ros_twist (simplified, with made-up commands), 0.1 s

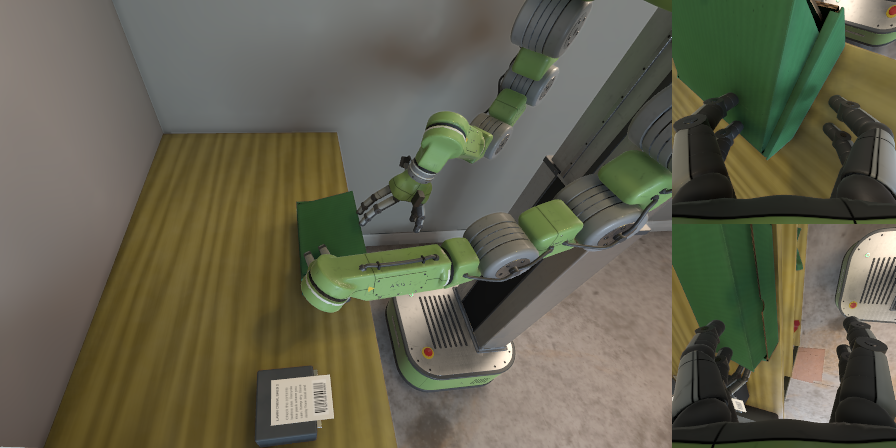R 407 14 936, 26 1 -97, -97 -1 -26, 126, tips 18 -74 146, 18 74 147, -18 74 147, -18 -74 146. L 569 116 857, -7 -55 -83, -38 78 -49, 101, tips 19 58 147, 18 -59 147, -18 -59 147, -18 58 146. Base. Camera 640 532 1546, -12 -64 -76, -99 11 7

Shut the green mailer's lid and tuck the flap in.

right_twist: {linear: {x: 0.063, y: -0.022, z: -0.084}, angular: {x: 0.00, y: 0.18, z: 0.00}}
right_gripper: {position: 0.126}
right_thumb: {thumb_x: 0.000, thumb_y: 0.000, thumb_z: 0.000}
right_index: {index_x: 0.000, index_y: 0.000, index_z: 0.000}
right_middle: {middle_x: 0.000, middle_y: 0.000, middle_z: 0.000}
right_ring: {ring_x: 0.000, ring_y: 0.000, ring_z: 0.000}
left_twist: {linear: {x: 0.000, y: 0.000, z: 0.000}, angular: {x: 0.00, y: 0.00, z: 0.00}}
left_gripper: {position: 0.086}
left_thumb: {thumb_x: 0.000, thumb_y: 0.000, thumb_z: 0.000}
left_index: {index_x: 0.000, index_y: 0.000, index_z: 0.000}
left_middle: {middle_x: 0.000, middle_y: 0.000, middle_z: 0.000}
left_ring: {ring_x: 0.000, ring_y: 0.000, ring_z: 0.000}
cmd_vel: {linear: {x: 0.000, y: 0.000}, angular: {z: 0.00}}
